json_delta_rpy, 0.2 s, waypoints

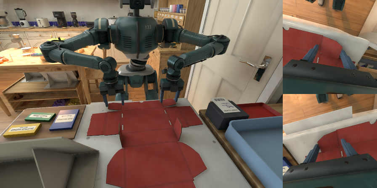R 413 -150 30, 0 4 -100, 0 100 4, 72. L 410 139 29, -1 -3 -100, -2 100 -3, 72. Base. Camera 980 -83 448, -83 10 -54, 12 99 1

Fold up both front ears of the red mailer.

{"right": {"position": {"x": -0.1, "y": 5.4, "z": 8.1}, "rotation": {"roll": 1.3, "pitch": -0.1, "yaw": 0.3}, "grip": 0.63}, "left": {"position": {"x": 0.1, "y": -5.4, "z": 8.1}, "rotation": {"roll": -1.2, "pitch": 0.0, "yaw": -0.4}, "grip": 0.63}}
